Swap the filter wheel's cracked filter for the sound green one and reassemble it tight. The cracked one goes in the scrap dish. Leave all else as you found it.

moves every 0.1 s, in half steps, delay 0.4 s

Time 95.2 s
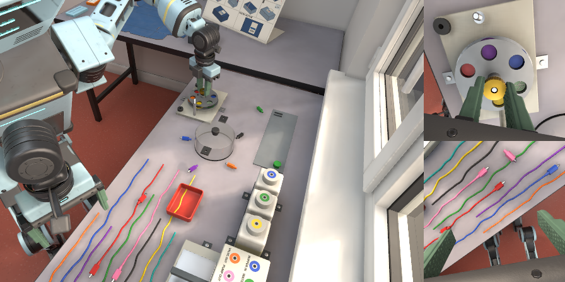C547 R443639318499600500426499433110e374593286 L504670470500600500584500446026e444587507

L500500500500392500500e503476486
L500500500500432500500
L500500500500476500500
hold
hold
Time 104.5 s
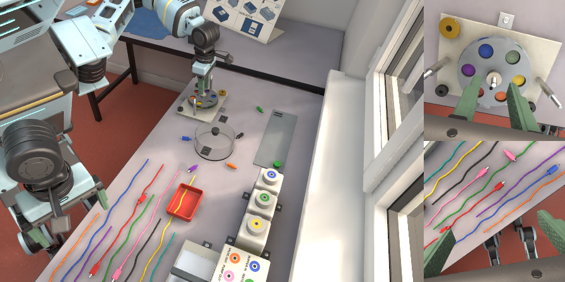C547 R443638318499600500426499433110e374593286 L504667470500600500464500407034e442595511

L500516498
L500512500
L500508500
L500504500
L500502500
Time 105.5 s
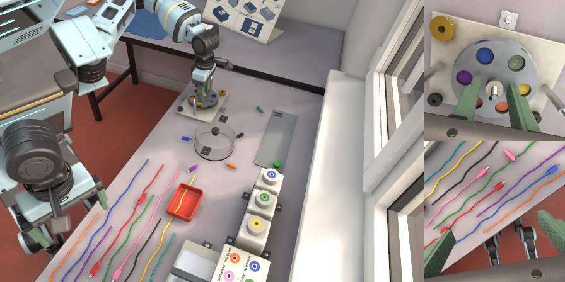C547 R443638318499600500426499433110e374593286 L504674470500600500464500407034e444596511

hold
L500486500e496504502
L500472500e492502502
L500462500e490496503
L500456500e490492501
L500444500e488490501
L506442498
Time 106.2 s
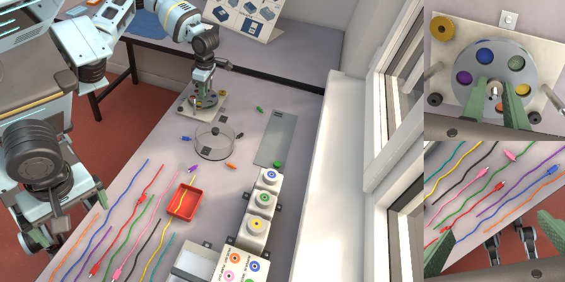C547 R443638318499600500426499433110e374593286 L504672470500600500464500407021e443596511

L539470482
L574506466
L592524459
L594528459
L592532459e590546461
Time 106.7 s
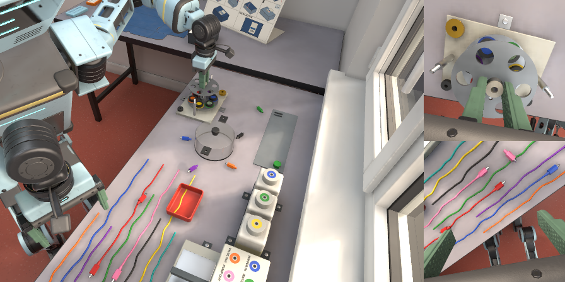C547 R443638318499600500426500433110e374593286 L506659469500600500464500407021e444594510

L588538461e584552457
L582548463
L568558468
L541558482
L514554495
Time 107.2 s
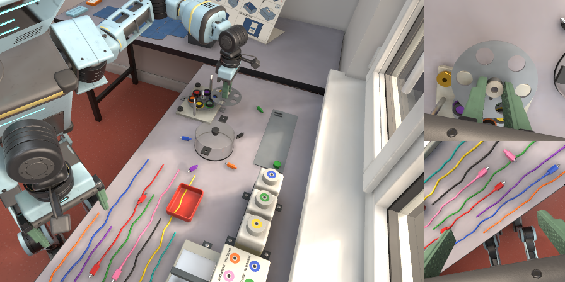C547 R443639318499600500426499433110e374593286 L530667458499600500464500407021e469605500

L502540502
L500524502
L500510500
hold
hold
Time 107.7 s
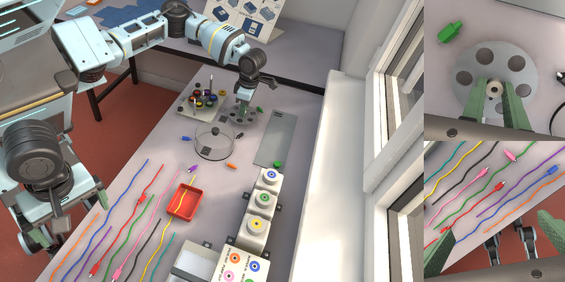C547 R443638318499600500426499433110e374593286 L542682453500600500464500407021e479612493

L500502500500500500513
L500498500
L498488500
L496476502
L484464505500494500500
L468454510500486500500
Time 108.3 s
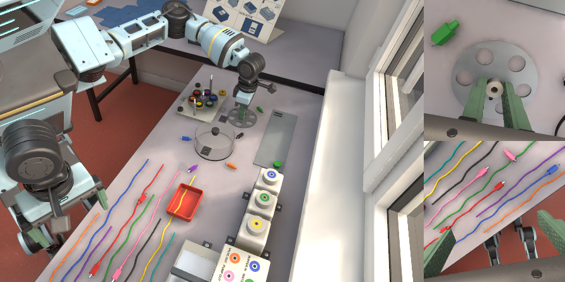C547 R443639318499600500426500433110e374593286 L542683453500600500464500407032e479612493

L445448517500462500500
L423450522500440500500e436456542
L411456525500428500500e426458542
L409466527498424502500
L415486525498422502500
